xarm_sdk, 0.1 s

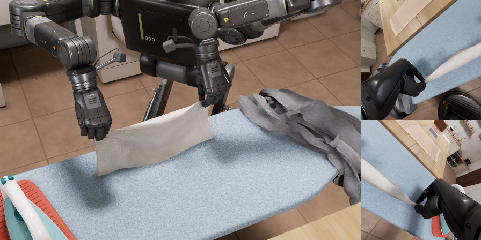R 587 32 998, 1 -9 -100, 67 74 -6, 0, tips 15 30 124, 19 43 123, 6 45 63, -10 43 56, -22 42 51. L 364 232 999, -17 -18 -97, -65 -72 25, 0, tips 15 -37 123, 17 -51 124, 6 -45 63, -10 -43 56, -22 -42 51. Camera 1345 516 1893, -68 -25 -69, -35 94 2
right.set_servo_cartesian([587.3, 31.9, 997.8, -176.4, 3.8, 138.1])
right.set_gripper_position(0)
right.move_thumb(14.9, 29.7, 123.8)
right.move_index(18.6, 43.5, 122.9)
right.move_middle(6.4, 45.0, 62.6)
right.move_ring(-10.1, 43.2, 55.7)
right.move_little(-21.9, 41.6, 50.6)
left.set_servo_cartesian([364.2, 231.9, 999.1, 165.5, 0.3, -41.9])
left.set_gripper_position(0)
left.move_thumb(15.2, -37.0, 123.1)
left.move_index(16.9, -51.2, 123.7)
left.move_middle(6.4, -44.6, 62.8)
left.move_ring(-10.3, -43.1, 56.1)
left.move_little(-22.0, -42.1, 51.1)

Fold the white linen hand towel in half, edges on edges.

right.set_servo_cartesian([568.2, -7.0, 1006.7, -175.7, 4.1, 137.2])
right.move_thumb(16.2, 43.0, 120.0)
right.move_index(19.8, 32.9, 117.5)
right.move_middle(6.4, 44.7, 63.2)
right.move_ring(-10.2, 43.5, 55.6)
right.move_little(-21.5, 41.4, 50.9)
left.set_servo_cartesian([347.6, 196.3, 1008.2, 163.2, 0.1, -42.9])
left.set_gripper_position(3)
left.move_thumb(16.2, -47.9, 119.2)
left.move_index(18.8, -42.7, 120.6)
left.move_middle(6.3, -43.9, 63.6)
left.move_ring(-10.4, -43.4, 56.0)
left.move_little(-21.5, -41.5, 51.3)
